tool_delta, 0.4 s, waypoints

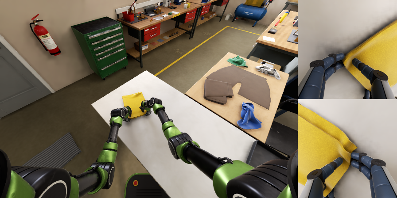R -35 871 535, -11 99 7, 83 13 -55, 19, tips 0 -19 146, 12 17 146, -12 16 147. L -170 871 484, 5 99 12, 35 -13 93, 18, tips 0 20 145, 12 -15 146, -12 -15 146. Base. Head 0 52. Camera 889, 0 78 62, 100 0 0

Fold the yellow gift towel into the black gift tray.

R499500507499500500495t500498500i500494500m500492500 L500500506501500500495t500501500i500506500m500506500 B500500500 E500500
